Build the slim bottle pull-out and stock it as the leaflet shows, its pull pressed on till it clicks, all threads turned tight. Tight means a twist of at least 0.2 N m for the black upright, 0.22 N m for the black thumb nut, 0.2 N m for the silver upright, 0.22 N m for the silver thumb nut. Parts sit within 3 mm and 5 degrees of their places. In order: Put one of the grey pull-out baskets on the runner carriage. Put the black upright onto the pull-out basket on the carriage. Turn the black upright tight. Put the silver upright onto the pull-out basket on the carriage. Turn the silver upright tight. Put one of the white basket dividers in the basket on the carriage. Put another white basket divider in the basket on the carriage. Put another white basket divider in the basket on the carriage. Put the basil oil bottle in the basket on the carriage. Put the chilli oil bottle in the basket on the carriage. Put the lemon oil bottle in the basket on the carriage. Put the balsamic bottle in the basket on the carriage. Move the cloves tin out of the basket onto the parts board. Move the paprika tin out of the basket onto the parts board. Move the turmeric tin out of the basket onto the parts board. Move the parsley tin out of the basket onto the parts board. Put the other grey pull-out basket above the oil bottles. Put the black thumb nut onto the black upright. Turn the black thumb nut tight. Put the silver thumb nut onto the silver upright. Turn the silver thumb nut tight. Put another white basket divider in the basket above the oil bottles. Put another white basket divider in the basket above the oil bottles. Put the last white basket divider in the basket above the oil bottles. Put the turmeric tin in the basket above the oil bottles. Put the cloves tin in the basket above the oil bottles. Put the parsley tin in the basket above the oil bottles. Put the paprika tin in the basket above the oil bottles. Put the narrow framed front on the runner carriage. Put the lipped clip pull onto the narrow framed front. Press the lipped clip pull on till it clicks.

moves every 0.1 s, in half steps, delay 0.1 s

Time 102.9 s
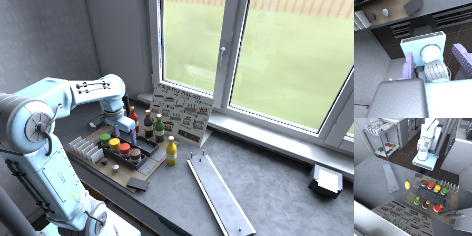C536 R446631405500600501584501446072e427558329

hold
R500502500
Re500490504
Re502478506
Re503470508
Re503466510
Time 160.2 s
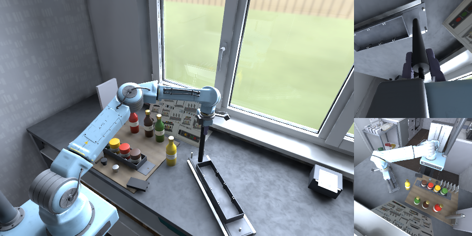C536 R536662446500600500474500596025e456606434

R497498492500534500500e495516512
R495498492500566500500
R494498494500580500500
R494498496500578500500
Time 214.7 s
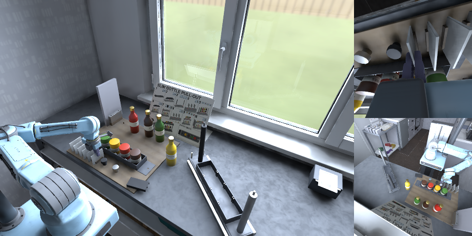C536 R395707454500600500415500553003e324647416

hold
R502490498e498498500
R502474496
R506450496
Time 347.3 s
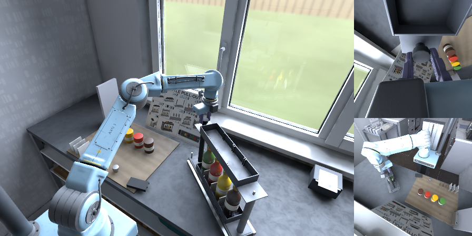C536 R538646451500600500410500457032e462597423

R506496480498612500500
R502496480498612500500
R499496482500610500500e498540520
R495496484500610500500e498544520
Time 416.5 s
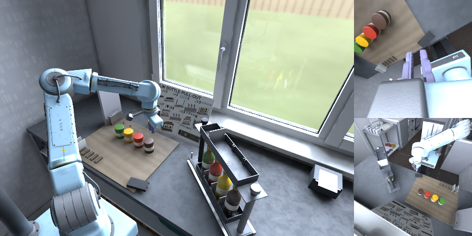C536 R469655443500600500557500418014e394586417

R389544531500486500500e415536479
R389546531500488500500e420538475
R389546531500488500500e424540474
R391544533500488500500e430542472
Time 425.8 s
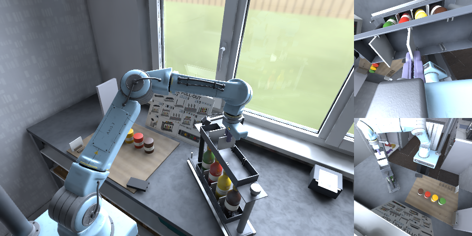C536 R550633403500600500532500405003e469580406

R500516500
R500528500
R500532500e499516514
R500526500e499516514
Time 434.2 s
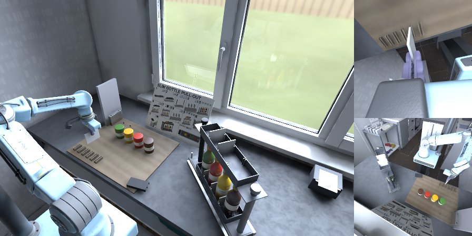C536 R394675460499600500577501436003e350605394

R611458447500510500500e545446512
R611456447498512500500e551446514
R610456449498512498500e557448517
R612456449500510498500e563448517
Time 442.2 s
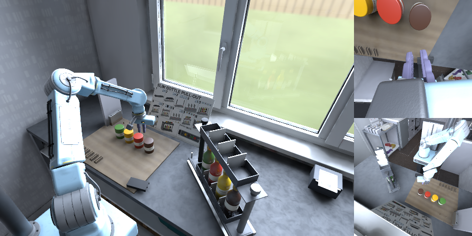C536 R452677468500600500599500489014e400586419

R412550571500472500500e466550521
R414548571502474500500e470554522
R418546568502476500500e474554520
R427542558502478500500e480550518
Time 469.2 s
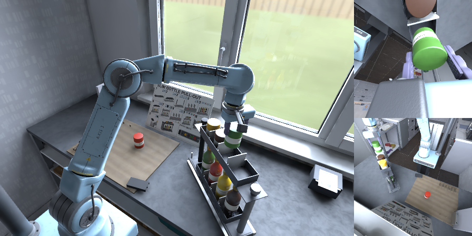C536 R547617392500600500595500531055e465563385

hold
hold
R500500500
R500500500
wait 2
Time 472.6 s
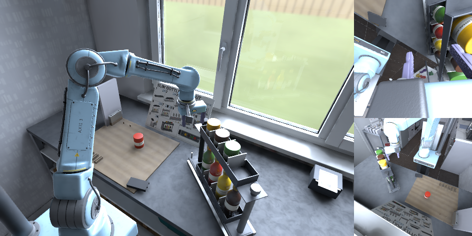C536 R508631423500600501596500529068e437558391

R420570568498502500500
R422572568500502500500e452528544
R420574566502502500500e450534548
R418574568500504500500
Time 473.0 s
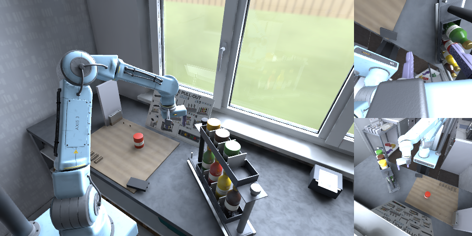C536 R490647439500600500596500527068e427563399

R422570566
R422572568500502500500e454544544
R420574568e450550546
R420572566502502500500e450554542
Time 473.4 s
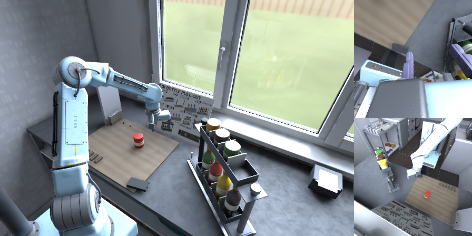C536 R472664454500600500597500525068e416572410

R422572566e453556540
R420572568500502500500e455560540
R422570568500504500500e455564539
R424570566e457566535
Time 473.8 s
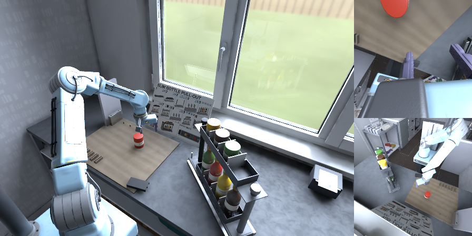C536 R454680468500600500597500524068e405584419

R429566561e462564529
R440554549502502500500e470554522
R459538537e479540514
R476522522
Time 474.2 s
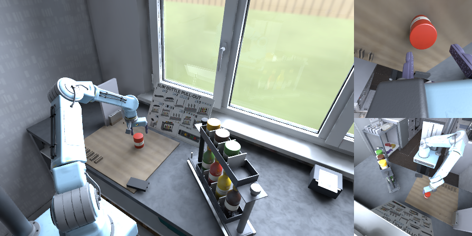C536 R440693481500600500598500522068e397598426

R489510509
hold
hold
hold
hold
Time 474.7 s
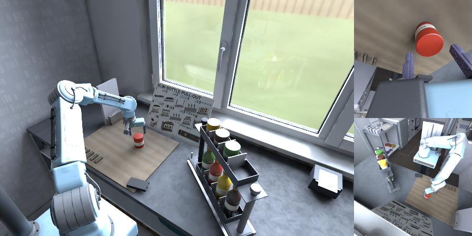C536 R438695483500600501598500522068e395601427

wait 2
R500518500500500500503
R500536500
R502540500
R504532500
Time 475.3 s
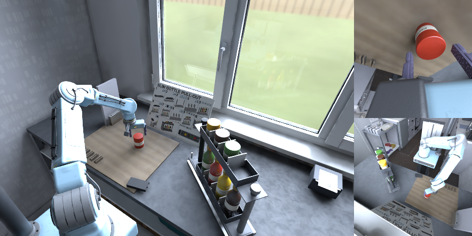C536 R438698482499600501598500522071e396604428

R508522501
R510512503
hold
R500502500
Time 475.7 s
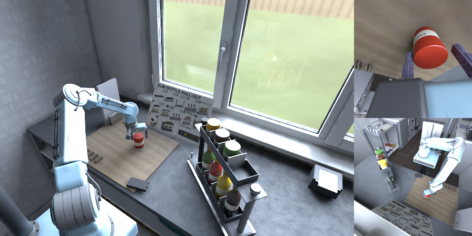C536 R439704483499600501598500522071e397607430

hold
hold
R500500500500500500482
hold
hold
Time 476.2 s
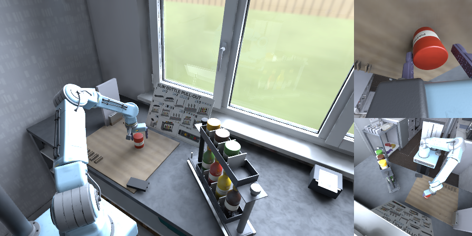C536 R439704483499600501598500522071e397607430

hold
hold
R500500500500500500495
hold
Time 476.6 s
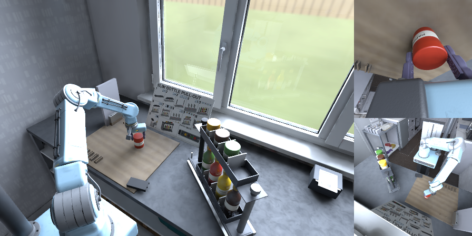C536 R439704483499600501598500522056e397607430

hold
R500496500
R502482500
R506462496e497478490
R518440481e502458480
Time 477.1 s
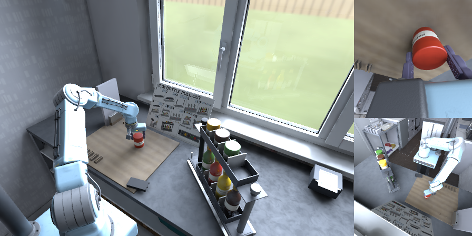C536 R439703483499600501598500522055e397606430

R533426465e512440473
R554420446498498500500e527430468
R570424433e537426465
R576426426e543428461
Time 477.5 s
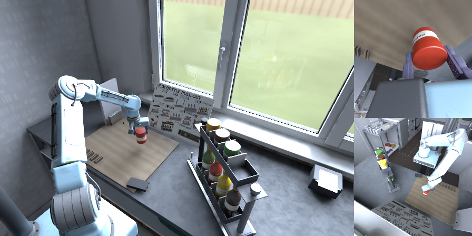C536 R447688476500600501597500522055e400594424

R576428424500498500500e543432459
R576428424e546434458
R578428424500498500500e548438456
R578428424500496500500e548444454
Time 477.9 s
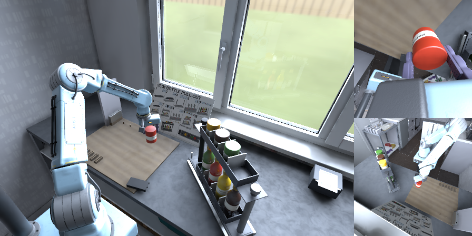C536 R462674461500600501597500523055e410578415

R576428426e546448452
R576426426498498500500e546454450
R576428426498498500500e546458450
R576428426500498500500e546462450
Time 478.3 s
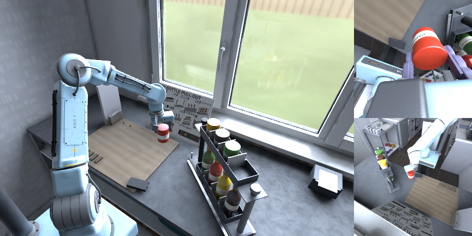C536 R481655442500600500597500525055e420566404

R576428428500498500500e544466451
R578428426500498500500e544472453
R580428424500498500500e544474455
R576428428500498500500e543480459
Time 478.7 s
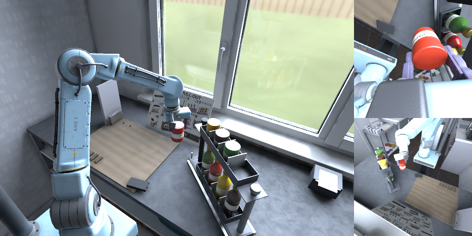C536 R499639426500600500596500527055e430558393

R576428428500498500500e543484463
R578428426500498500500e545490469
R578432426500498500500e548496474
R582442422e556502480
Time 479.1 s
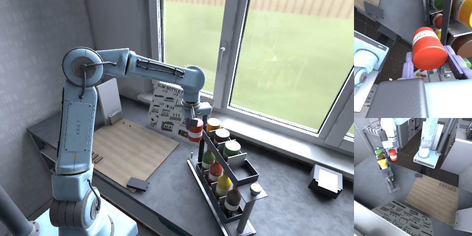C536 R516623409500600501596500528055e440555385

R587454417500498498500e563508487
R589472415500496498500e571514492
R589488413e579520492
R587500415500498500500e581526488
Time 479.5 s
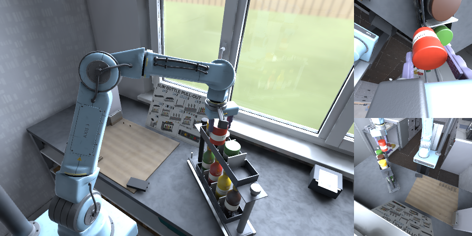C536 R535613391500600500595500530055e454557381

R578508424e577528488
R556520446
R530526470
R511518489
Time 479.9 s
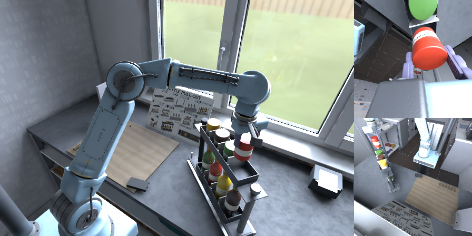C536 R552615375500600501595500531055e470562379

hold
R500500500
hold
hold
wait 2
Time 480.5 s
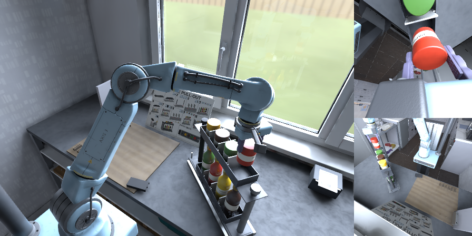C536 R553618373500600500595500531055e472563379

R500516500
R500536500
R500554500
R500564500
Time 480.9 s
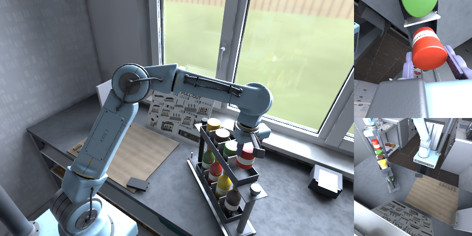C536 R553623373500600500595500531055e472564380

R500562500e509514519
R500550502e507514519
R498532502
R498520500
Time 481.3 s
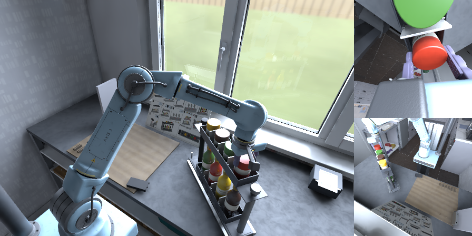C536 R553635373500600500595500531055e474566383

R500508498
hold
R500500500
hold
R500500500500498500513
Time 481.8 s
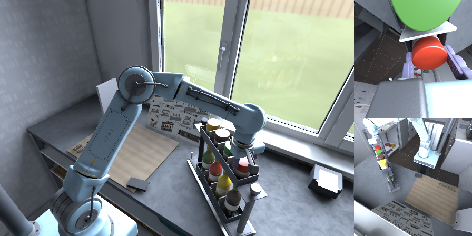C536 R553637373500600500595500531055e474567384

hold
R500500500500500500500
hold
hold
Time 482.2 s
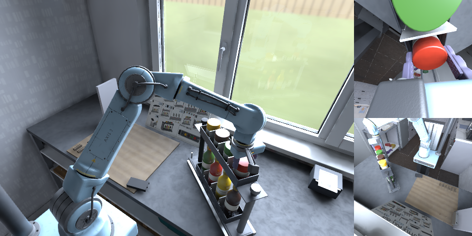C536 R553637373500600500595500532055e474567384

hold
hold
hold
R500498500
R498482500
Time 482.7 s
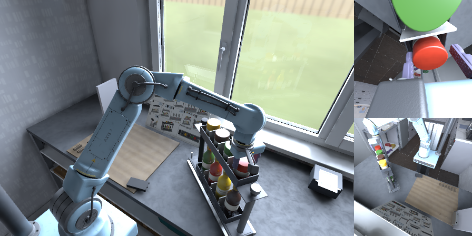C536 R553637373500600500595500532068e474567384

R494462500500502500500
R489438509500504500500
R482426527500506500500e470482498
R459450559500516500500e452484518
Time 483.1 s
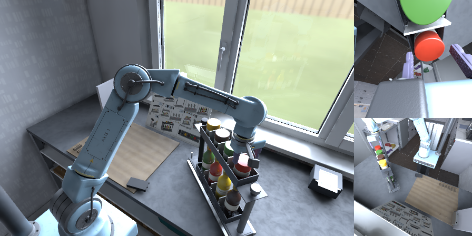C536 R552629374500600500595500530068e472564382

R441486588500524500500e439488535
R432506603500526500500e432494543
R430512603498526500500e432500543
R430514603500528500500e434504543
